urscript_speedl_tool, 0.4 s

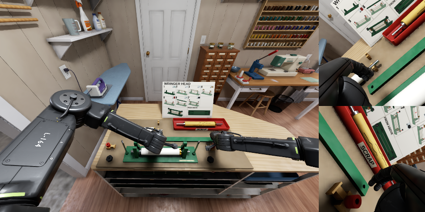R 339 591 350, 34 94 0, 1 0 100, 57, tips 12 4 104, 20 74 105, 5 74 105, -8 34 56, -18 33 50. L 0 539 316, 1 100 0, -1 0 -100, 76, tips 12 5 105, 20 -84 106, 6 -83 105, -9 -34 53, -18 -33 48. Base. Camera 667, 0 65 76, 100 0 0

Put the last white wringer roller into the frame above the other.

speedl(in_tool([0.000, 0.001, 0.000, 0.00, 0.00, 0.00]), a=5) # right
rq_move(73) # right
set_thumb([0.000, 0.000, 0.000]) # right
set_index([0.000, 0.000, 0.000]) # right
set_middle([0.000, 0.000, 0.000]) # right
set_ring([0.000, 0.000, 0.000]) # right
set_little([0.000, 0.000, 0.000]) # right
speedl(in_tool([-0.153, -0.159, -0.037, 0.00, 0.00, 0.00]), a=5) # left
rq_move(15) # left
set_thumb([0.000, 0.000, 0.000]) # left
set_index([0.000, 0.000, 0.000]) # left
set_middle([0.000, 0.000, 0.000]) # left
set_ring([0.000, 0.000, 0.000]) # left
set_little([-0.001, 0.001, 0.002]) # left
set_base([0.000, 0.000, 0.000])
